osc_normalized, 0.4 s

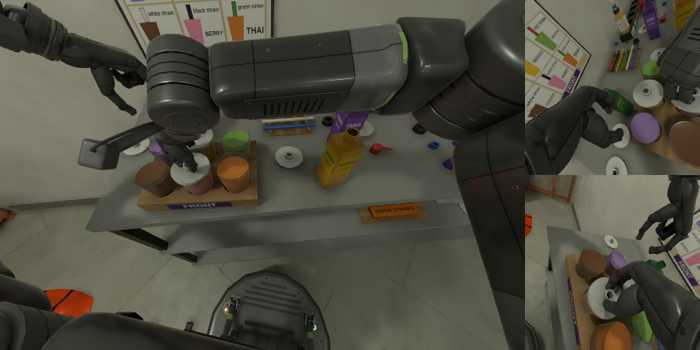R 367 228 133, 0 0 -100, 51 86 0, 18, tips 15 28 125, 24 61 125, 6 63 125, -10 42 56, -22 41 51. L 469 352 197, 0 0 -100, -81 59 0, 37, tips 15 -20 124, 24 -73 125, 7 -73 125, -10 -40 66, -22 -39 59. Base. Head 10 45. Camera 168 17 428, 54 12 -83, 17 -98 -3

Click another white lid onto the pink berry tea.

[0.001, 0.002, 0.056, 0.000, 0.000, 0.000, 0.31, 0.003, -0.058, 0.001, 0.000, 0.063, 0.001, 0.000, 0.057, 0.001, 0.001, -0.001, 0.020, -0.002, 0.000, 0.013, 0.231, 0.297, -0.421, -0.004, -0.003, 0.268, 0.22, 0.000, 0.000, 0.000, 0.000, 0.000, 0.000, 0.000, 0.000, 0.000, 0.000, 0.000, 0.000, 0.000, 0.000, 0.000, 0.000, 0.000, 0.000, 0.000, 0.000]
